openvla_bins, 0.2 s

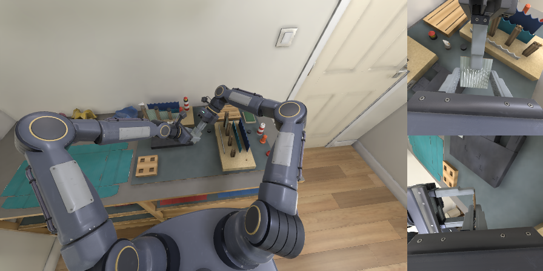R -30 -22 789, -56 77 30, 57 10 81, 2. L -50 -3 788, 56 10 82, 60 63 -49, 59. Base. Head -13 52. Camera 747, 0 -61 -79

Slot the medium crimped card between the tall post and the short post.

128 128 128 127 128 128 0 128 128 128 128 128 128 163 128 128 128 128 128
